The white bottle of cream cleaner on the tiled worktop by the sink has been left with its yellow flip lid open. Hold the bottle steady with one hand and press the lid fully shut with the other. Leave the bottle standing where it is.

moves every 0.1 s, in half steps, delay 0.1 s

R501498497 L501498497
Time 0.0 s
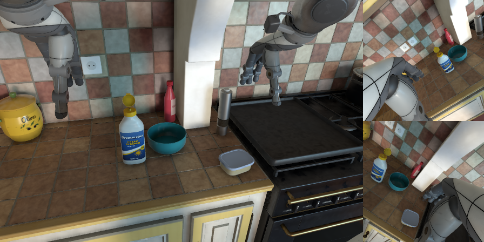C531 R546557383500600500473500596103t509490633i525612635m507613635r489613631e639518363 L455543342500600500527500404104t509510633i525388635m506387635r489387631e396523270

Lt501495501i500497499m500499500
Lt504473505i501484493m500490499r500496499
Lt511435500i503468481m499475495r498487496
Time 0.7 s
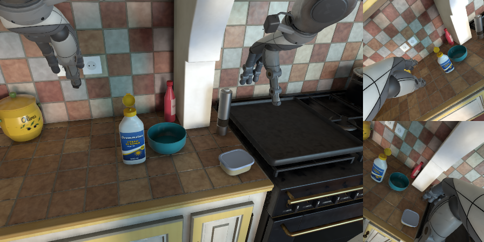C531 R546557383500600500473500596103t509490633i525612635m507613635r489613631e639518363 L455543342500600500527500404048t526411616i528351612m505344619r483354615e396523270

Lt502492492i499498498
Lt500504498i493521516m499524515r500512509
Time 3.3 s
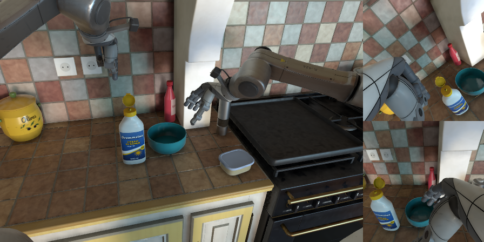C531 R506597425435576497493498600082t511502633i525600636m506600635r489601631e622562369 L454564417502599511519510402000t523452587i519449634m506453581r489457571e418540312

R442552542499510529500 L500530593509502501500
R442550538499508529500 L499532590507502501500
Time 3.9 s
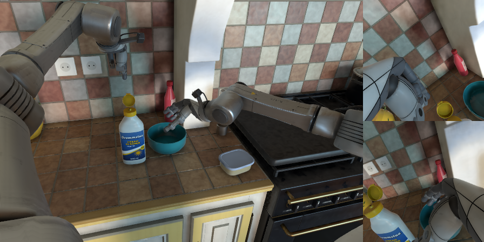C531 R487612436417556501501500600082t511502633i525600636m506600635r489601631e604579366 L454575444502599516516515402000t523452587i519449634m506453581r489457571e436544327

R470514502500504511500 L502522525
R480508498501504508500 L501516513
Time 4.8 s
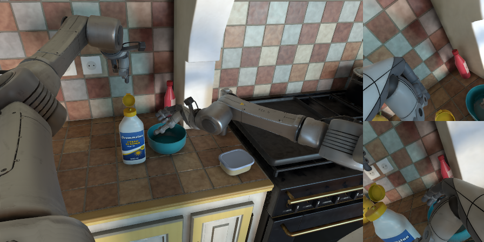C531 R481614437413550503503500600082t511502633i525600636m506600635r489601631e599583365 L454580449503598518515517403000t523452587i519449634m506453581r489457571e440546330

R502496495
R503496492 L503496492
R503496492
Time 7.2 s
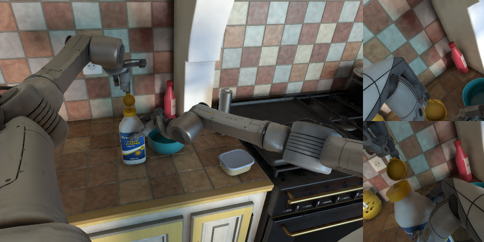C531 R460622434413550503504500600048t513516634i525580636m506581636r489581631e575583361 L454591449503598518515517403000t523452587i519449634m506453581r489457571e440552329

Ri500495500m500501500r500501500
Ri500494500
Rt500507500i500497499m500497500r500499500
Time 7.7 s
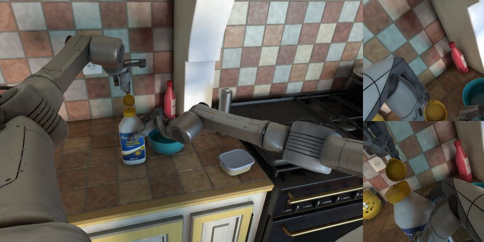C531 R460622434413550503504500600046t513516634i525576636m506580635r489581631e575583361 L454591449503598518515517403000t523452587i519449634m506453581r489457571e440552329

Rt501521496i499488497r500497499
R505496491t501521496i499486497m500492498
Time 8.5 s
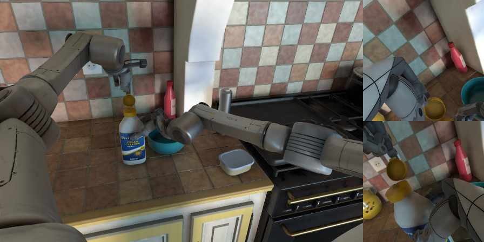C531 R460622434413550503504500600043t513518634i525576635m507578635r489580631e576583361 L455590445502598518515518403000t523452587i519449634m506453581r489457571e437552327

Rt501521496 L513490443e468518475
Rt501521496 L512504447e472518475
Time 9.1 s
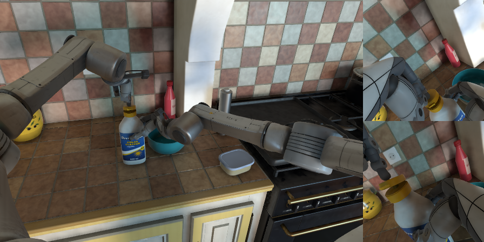C531 R460622434413550504504500600043t513518634i525576635m507579635r489579631e576583361 L457594431502598518516518403000t523452587i519449634m506453581r489457571e425557317

Rt501521496 L505520496
Rt501521496 L504522498
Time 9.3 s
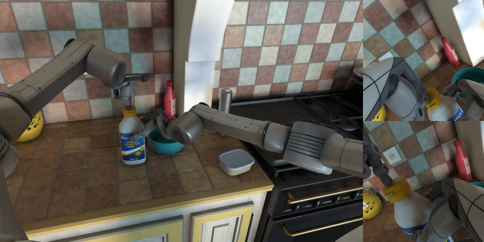C531 R460622434413550504504500600043t513518634i525576635m507579635r489580631e576583361 L458595431503598519516518403000t523452587i519450634m506453581r489457571e425557317

Rt501521496r500497499 L502528499
Rt501521496
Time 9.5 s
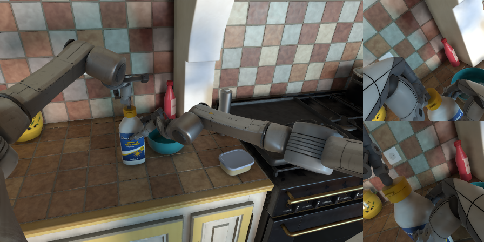C531 R460622433413550504504500600043t513518634i525576635m507579635r489580632e575583361 L458595431503598519515519403000t522452587i519451634m506453581r489457571e425558317

Rt501521496
Rt501521496
Rt501521496
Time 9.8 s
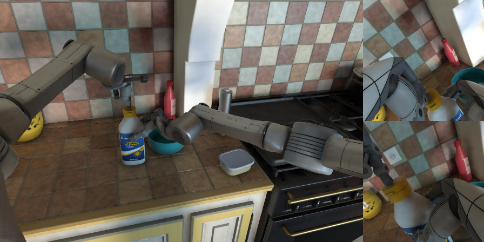C531 R460622433413550503504500600043t513518634i525576635m507579635r489579631e575583361 L457595431503598520515519403000t522452587i519451633m506453581r489457571e425558317

Rt501521496 L504522498i499496501
Rt501521496 L504506498
Rt500514498i499492498m500495499r500498500 L504488498i499495502
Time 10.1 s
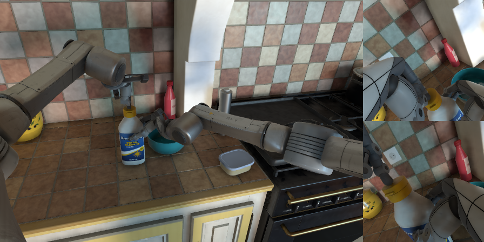C531 R460622433413550503504500600043t513518634i525576635m507578635r489579631e575583361 L457595431503598519515519403000t522452587i519451634m506453581r489457571e425558317

Rt500503500i500498500m500499500r500499500 L504468498
Rt500500499i500501500m500501500r500501500 L502450495
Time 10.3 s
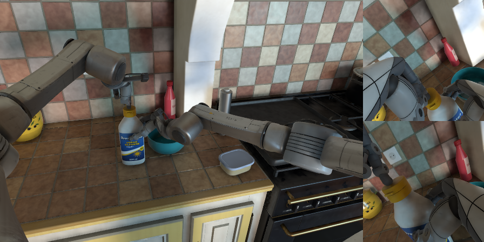C531 R460622434413550503504500600044t513517634i525576635m507578635r489579631e576583361 L457594431503598518516517403000t522452587i519449634m506453581r489457571e425556317

R509496492t500500499 L500444489i500499500
R512494493t500501500i500501500m500502500r500502500 L496444486
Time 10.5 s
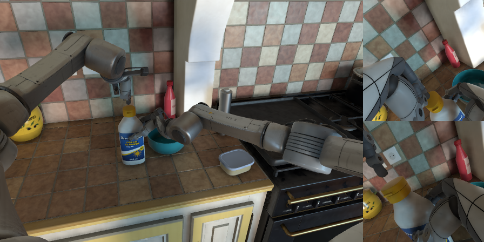C531 R460622434413550503504500600046t513515634i525576636m507579635r489579631e576583361 L457589431503598518515517403000t523452587i518448635m506453581r489457571e424554317

R520490496t500500501i500501500r500502500 L494446485
R530488498t499497501i500504500m500504500r500504500 L493452483e497488499
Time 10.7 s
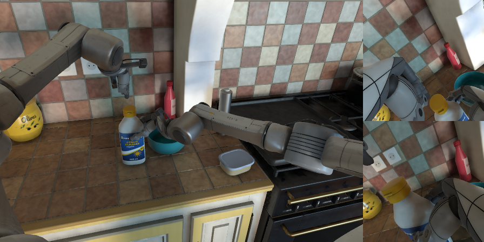C531 R461621434413550504504500600047t513516634i525578636m507580635r488581631e578583361 L456582429503598518515518403000t522452587i519450634m506453581r489457571e423550316

R541484500t499494500i500511500m500508500r500508500 L492458482i500498501
R550478500t499492500i500514500m500511500r500510500 L492464482
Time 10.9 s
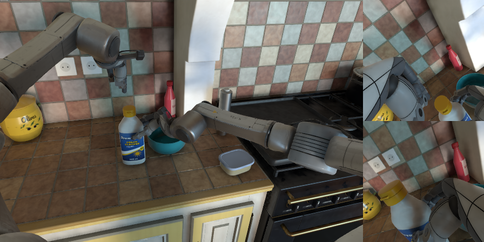C531 R463621434414550504504500600049t513515634i525579636m507581636r488582631e580583362 L455578428503598518515517403000t522452587i519450634m506453581r489457571e422549316

R559478501t499491500i500514500m500512500r500512500 L492470482
R559478501t498490500i500511500m500511500r500512500 L492474486
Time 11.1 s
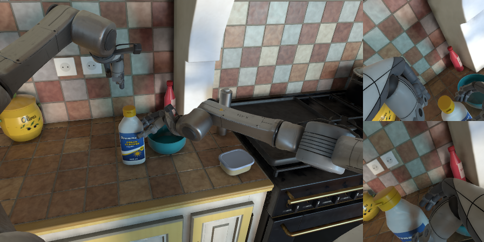C531 R470618435414550504504500600064t512509634i525590636m507589636r488590631e589584363 L454574426503598518515517403000t523452587i519449634m506453581r489457571e420547314

R553478502t498489500i500511500m500511500r500511500 L495480489
R544482501t498490500i500510500m500510500r500510500e535494507 L495486489
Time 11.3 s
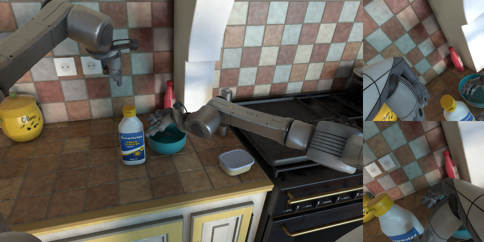C531 R475616436413550504504500600074t511505634i525595636m507595636r488595631e592583364 L453572425503598518515517403000t523452587i519448635m506453581r489457571e419546313

R532486499t499494500e525498502 L496490491
R523490499t500499500 L497492493
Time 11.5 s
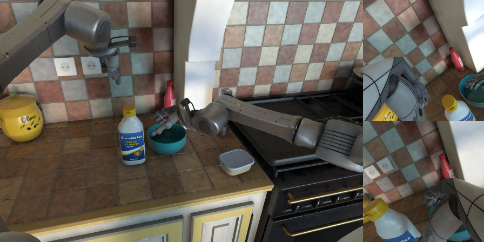C531 R480614436413550504504500600088t510497634i525602636m507601636r488602631e597583364 L452570424503598518515517403000t523452587i519448635m506453581r489457571e419546313

R514492498 L500494494
R509496496 L502496495
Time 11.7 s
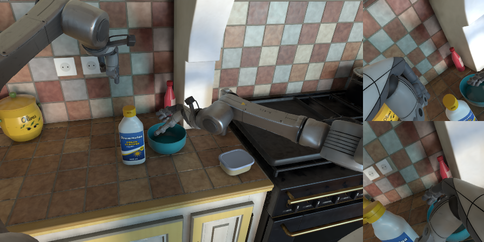C531 R483613437413550504504500600093t510496634i525605636m507605636r488605631e600583365 L452570423503598518515517403000t523452587i519448635m506453581r489457571e418545312

hold
R503498497
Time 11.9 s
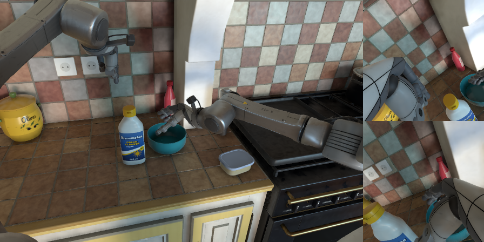C531 R483613437413550504504500600092t510496634i525605636m507605636r488605631e601583365 L452569423503598518515517403000t523452587i519448635m506453581r489457571e418545312

hold
hold
hold
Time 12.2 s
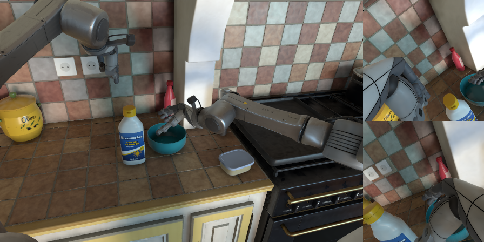C531 R483613437413550503504500600092t510496634i525605636m507605636r488605631e601583365 L452569423503598518515517403000t523452587i519448635m506453581r489457571e418545312

hold
R499498498 L502498499
R500498500
hold
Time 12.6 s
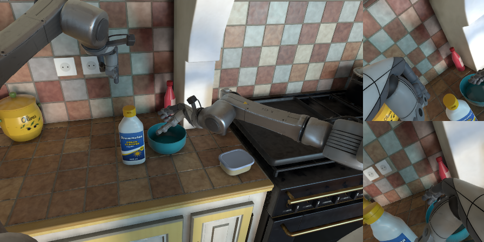C531 R483613437413550504504500600092t510496634i525605636m507605636r488605631e601583365 L452569423503598518515517403000t523452587i519448635m506453581r489457571e418545312

hold
hold
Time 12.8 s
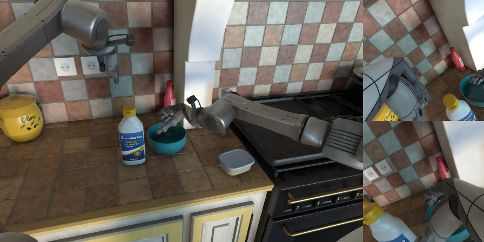C531 R483613438413550503504500600092t510496634i525605636m507605636r488605631e600582365 L452570423503598518515517403000t523452587i519448635m506453581r489457571e418545312

hold
hold
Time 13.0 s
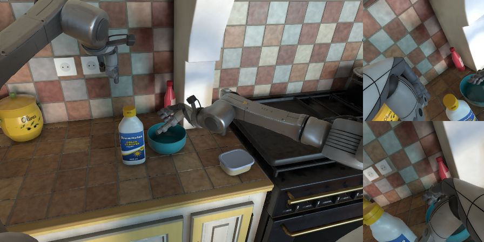C531 R483613438413550503504500600092t510496634i525605636m507605636r488605631e600582365 L452570423503598518515517403000t523452587i519448635m506453581r489457571e418545312

hold
hold
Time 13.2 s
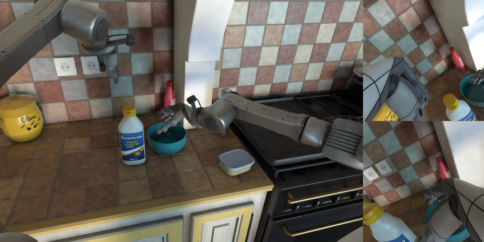C531 R483613437413550503504500600092t510496634i525605636m507605636r488605631e600582365 L452569423503598518515517403000t523452587i519448635m506453581r489457571e418545312

hold
hold
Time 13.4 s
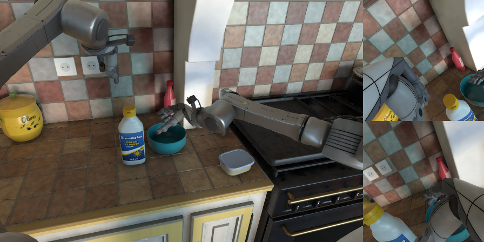C531 R483613438413550503504500600092t510496634i525605636m507605636r488605631e600582365 L452570423503598518515517403000t523452587i519448635m506453581r489457571e418545312

done
